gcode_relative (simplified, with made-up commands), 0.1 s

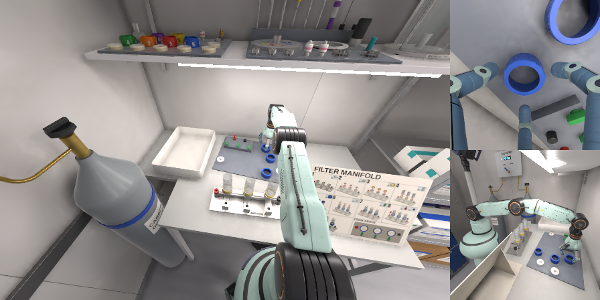R 559 -435 57, 1 0 -100, 28 96 0, 73, tips 0 -45 147, 39 22 146, -38 22 146. Base. Camera 40 170 724, 63 -35 -69, -48 -87 0

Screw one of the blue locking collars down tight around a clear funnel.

G91 G1 X0.2 Y-0.2 Z-6.4 A0.0 B0.1 C0.2 S73.1
